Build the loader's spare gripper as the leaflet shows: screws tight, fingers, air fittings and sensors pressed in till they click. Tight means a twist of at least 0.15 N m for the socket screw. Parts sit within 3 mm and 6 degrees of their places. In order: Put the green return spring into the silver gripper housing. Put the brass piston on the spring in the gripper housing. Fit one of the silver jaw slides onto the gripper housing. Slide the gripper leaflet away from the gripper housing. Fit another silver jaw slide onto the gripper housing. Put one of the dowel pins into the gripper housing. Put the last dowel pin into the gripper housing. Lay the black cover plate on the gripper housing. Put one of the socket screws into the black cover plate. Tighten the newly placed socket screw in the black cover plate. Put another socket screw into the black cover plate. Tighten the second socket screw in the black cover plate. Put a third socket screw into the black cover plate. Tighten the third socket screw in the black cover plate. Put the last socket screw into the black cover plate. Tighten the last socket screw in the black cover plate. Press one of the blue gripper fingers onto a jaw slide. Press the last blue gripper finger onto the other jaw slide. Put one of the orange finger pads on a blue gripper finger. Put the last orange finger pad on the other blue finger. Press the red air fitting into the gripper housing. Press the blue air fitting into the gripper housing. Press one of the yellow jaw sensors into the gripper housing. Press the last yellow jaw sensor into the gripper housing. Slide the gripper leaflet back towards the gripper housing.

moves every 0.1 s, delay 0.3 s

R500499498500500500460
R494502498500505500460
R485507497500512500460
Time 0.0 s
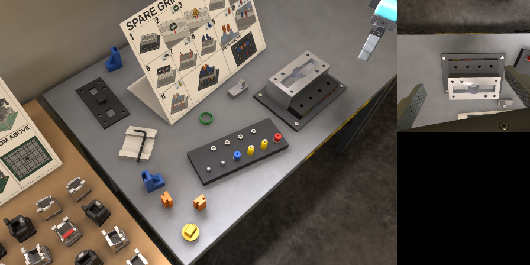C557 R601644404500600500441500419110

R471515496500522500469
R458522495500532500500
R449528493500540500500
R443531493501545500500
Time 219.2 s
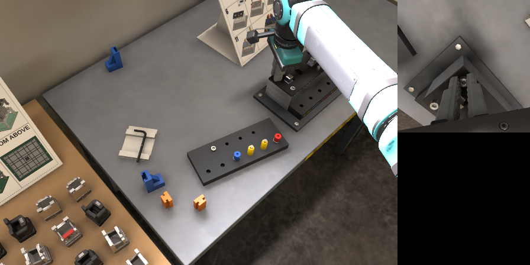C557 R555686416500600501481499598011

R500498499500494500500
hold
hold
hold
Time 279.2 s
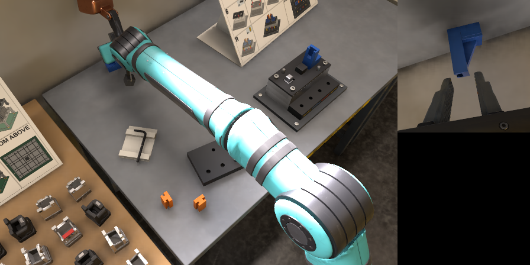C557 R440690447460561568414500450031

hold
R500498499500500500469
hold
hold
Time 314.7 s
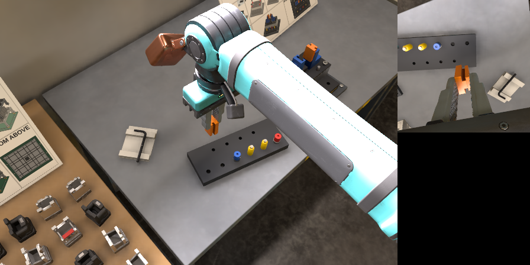C557 R513657363499600499419499441018

R551499548500498500500
R551499548501498500500
R550500548501498499500
R550500549501497499500
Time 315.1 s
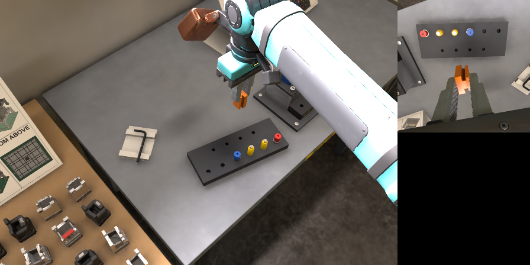C557 R529656379499600499421499439018

R550500549
R550501549
R550501548501498500500
R549503547
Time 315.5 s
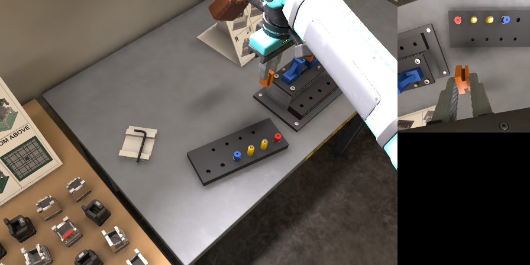C557 R545656395499600499423499437018

R546504544500497499500
R539505537500498499500
R530506529
R520507517
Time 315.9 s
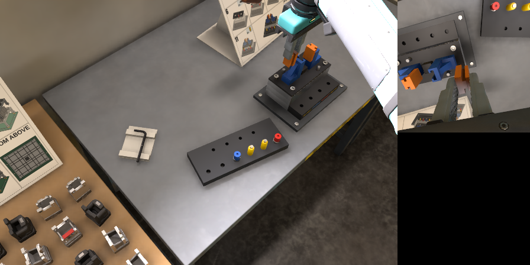C557 R561657411499600499424499435018

R510508508
R504506502
R501503499
hold
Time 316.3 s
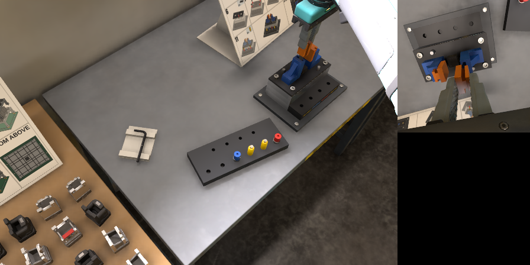C557 R569660419500600499425499434018

hold
hold
hold
hold
R499499498
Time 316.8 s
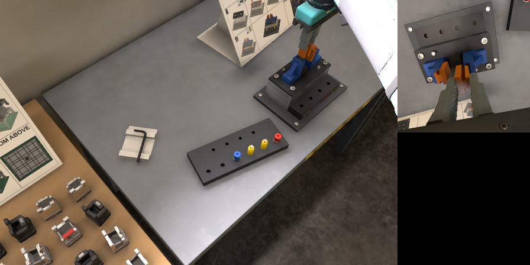C557 R570661419500600499425499434018

R499501498
R499503497
R499504498
R500505498
R500505499
R500505498
R500505499
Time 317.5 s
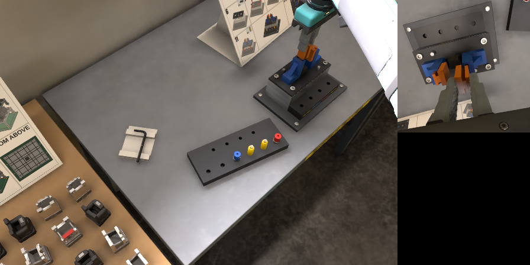C557 R569662419500600499425499434018

R500505498
R500505499
R500505499
R500505499
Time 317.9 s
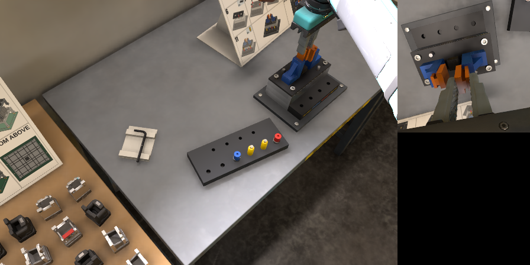C557 R569664419500600499425499434018

R501505498
R501505498
R501505498
R500505499
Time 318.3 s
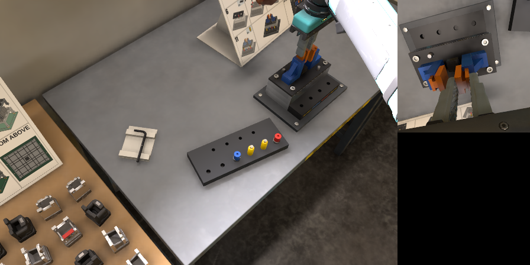C557 R569667419500600499425499434018

R500505499
R500505499
hold
hold
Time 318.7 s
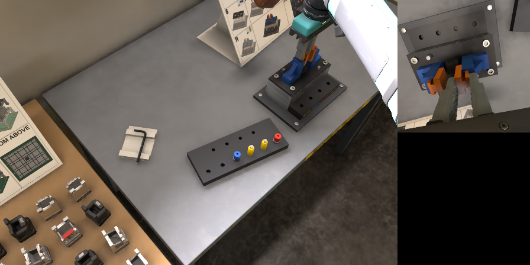C557 R569669419500600499425499434018

hold
R500500499500500500510
R500500499500500500509
hold
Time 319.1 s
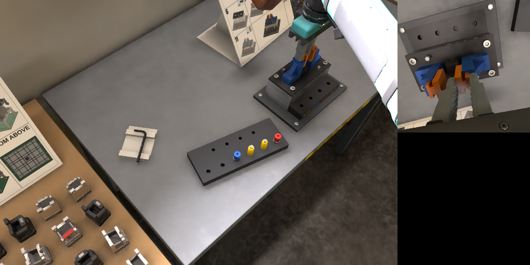C557 R569670419500600499425499434018

hold
R500492498
R500483498
R500475497
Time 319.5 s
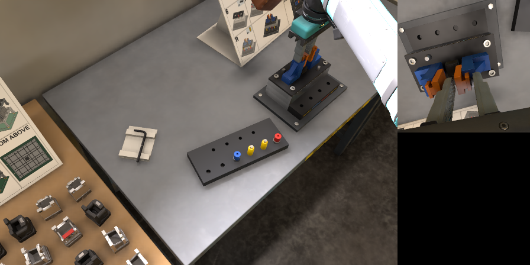C557 R569670419500600499425499434027

R499473496501502500500
R497477489500509500500
R493482479500520500500
R489487466500532500500
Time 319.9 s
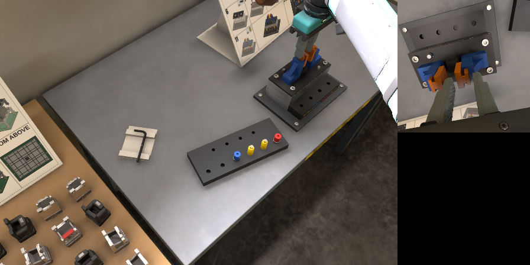C557 R569666419500600499425499434027

R485491456500542500500
R483493450500547500500
R482496449500549500500
R482499449500550500500
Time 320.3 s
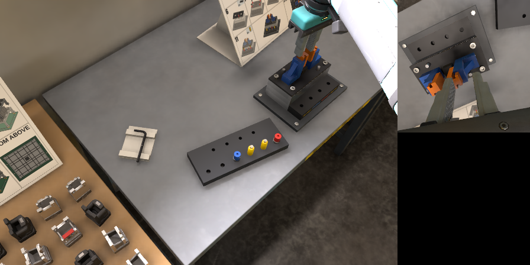C557 R567660412500600499411499454027

R482502448500550500500
R482510448500550500500
R483519449500548500500
R484533454500544500500
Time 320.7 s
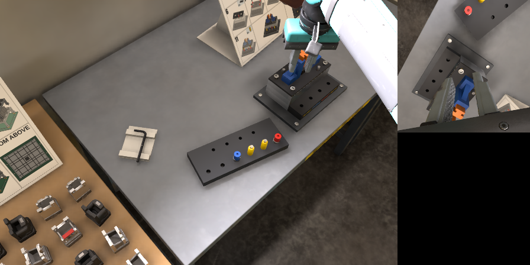C557 R560660394499600500401500515027

R487547462500537500500
R490555471500528500500
R493558481500518500500
R496550488500510500500
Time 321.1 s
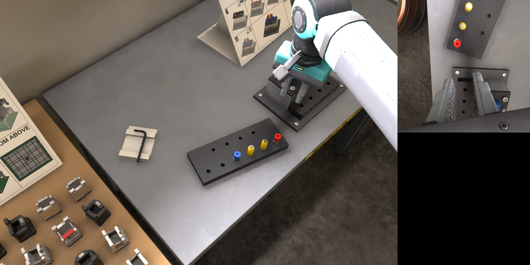C557 R555667380499600500419499558027

R499539494
R500524497500502500500
R500512498
hold
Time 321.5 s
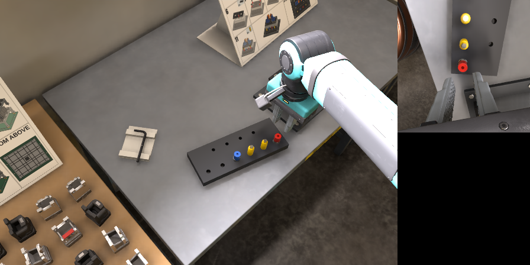C557 R553687374500600500433500574027

hold
hold
R501507499500500500503
R501516500
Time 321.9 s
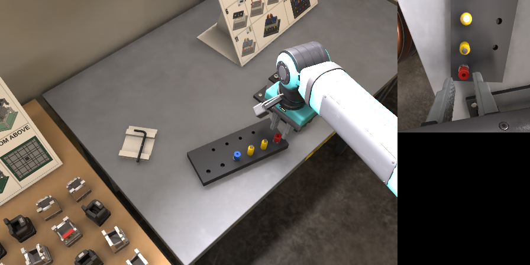C557 R553690374500600500434500575027

R501522500
R500521500
R500513499
hold
R500501498
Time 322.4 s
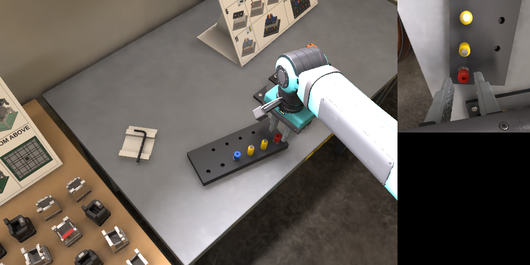C557 R553695374500600500434500575030

hold
hold
hold
R501499499500500500471
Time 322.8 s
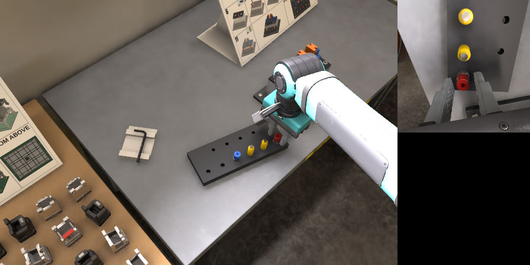C557 R553698374500600500434500575030

hold
hold
R500499499
hold
hold
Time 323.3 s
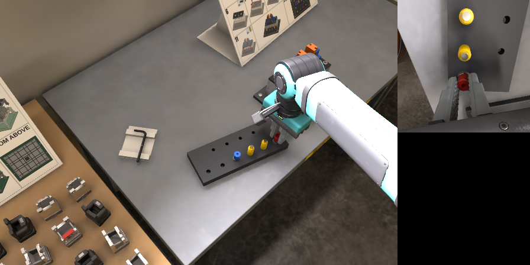C557 R553698374500600500434500575015

R500497499
R500488499
R500477499
R502468501501501500500
R505467504501505500500
R515470515500514500500
R525476527500525500500
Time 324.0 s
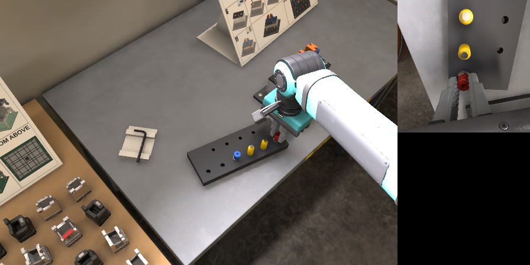C557 R553696374500600500434500575015

R537483540500536500500
R543488548500543500500
R548493552500547500500
R549497553500548499500
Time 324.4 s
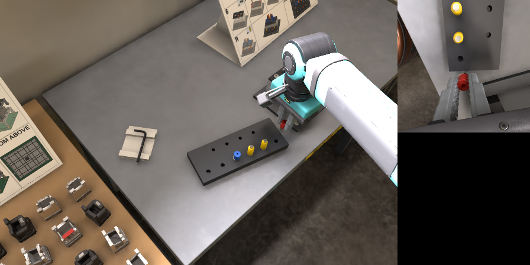C557 R558685380499600500448500585015

R549500553500548499500
R547502550500546499500
R540505544500540499500
R533508535500532499500
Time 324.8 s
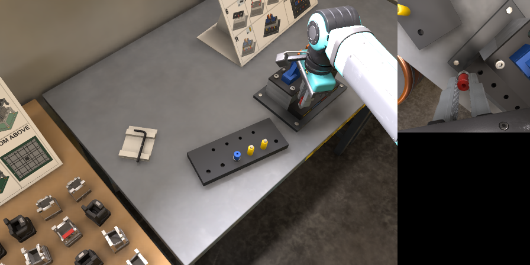C557 R573683397499600500498500600015

R521510522501521499500
R511511511501512500500
R504508503
hold
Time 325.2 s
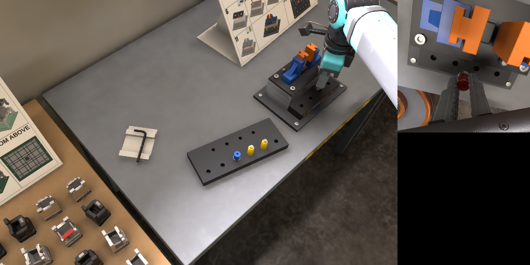C557 R586685412500600500541500591015

hold
hold
hold
R501500499
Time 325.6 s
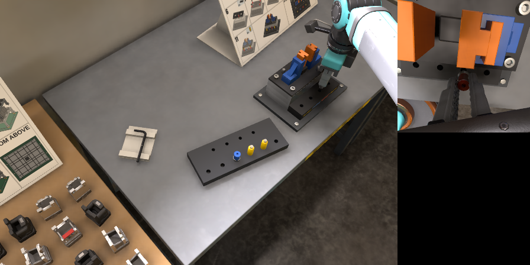C557 R588688414500600500548500588015

R501502499
R501503499
R500504499
R500504498
R500505498
R500505498
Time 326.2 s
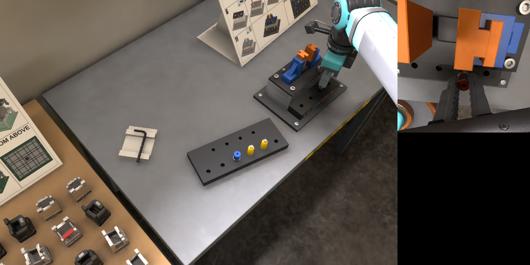C557 R588689414500600500547500588015

R500505499
R500505499
R500506499
R500506499
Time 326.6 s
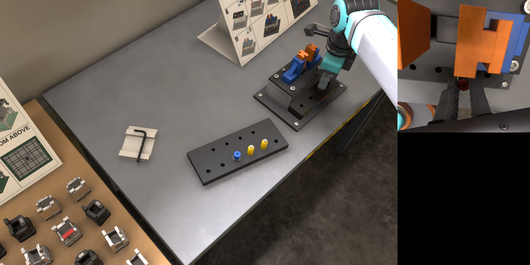C557 R588691413500600500547500588015

R500505499
R500505499
R500506499
R500508499
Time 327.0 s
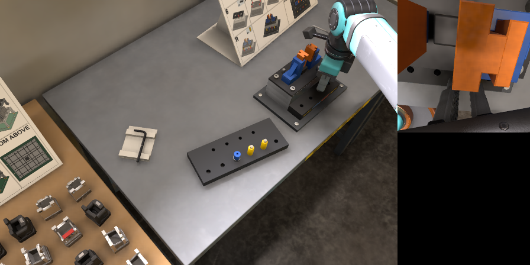C557 R588693414500600500547500588015

R500510499
R500512499
R500499499500500500500
hold
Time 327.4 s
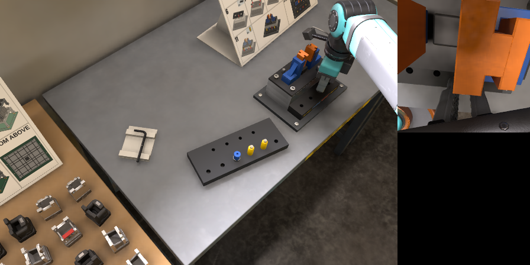C557 R588694414500600501547499588015

hold
hold
hold
hold
R500498499500500500500
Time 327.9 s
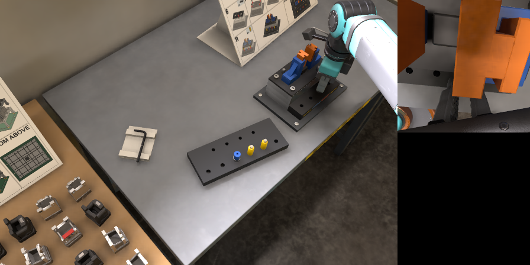C557 R588694413500600500547500588015

hold
hold
hold
hold
R500497499
R500496499
hold
hold
hold
hold
hold
R500498499
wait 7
R500498499500500500511
hold
hold
hold
R501496498
R501486499
